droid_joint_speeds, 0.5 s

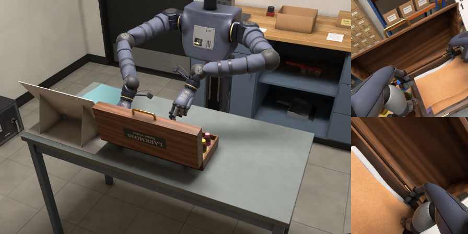R joints 84 20 -102 64 -125 48 -134, 729 -116 864, 8 -14 -99, 97 23 5, 35, tips 14 21 124, 24 72 125, 6 71 125, -10 40 66, -21 39 60. L joints 92 40 -99 101 52 -56 84, 624 110 952, 8 -24 -97, -100 -7 -7, 30, tips 15 -24 124, 24 -69 126, 6 -69 125, -10 -41 66, -21 -39 60. Torso joints 670. Base. Camera 1839 814 1885, -72 -42 -56, -49 87 -1

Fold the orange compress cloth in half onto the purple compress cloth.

[0.00, 0.00, 0.00, -0.01, 0.00, 0.00, 0.00, 0.71, 0.002, 0.010, -0.002, 0.000, -0.005, 0.000, 0.000, -0.007, -0.002, 0.000, 0.000, 0.000, 0.000, 0.000, 0.000, 0.00, 0.00, 0.00, 0.00, 0.00, 0.00, 0.00, 0.69, 0.000, 0.000, 0.000, 0.000, 0.000, 0.000, 0.000, 0.000, 0.000, 0.000, 0.000, 0.000, 0.000, 0.000, 0.000, 0.000, 0.000, 0.000, 0.000]
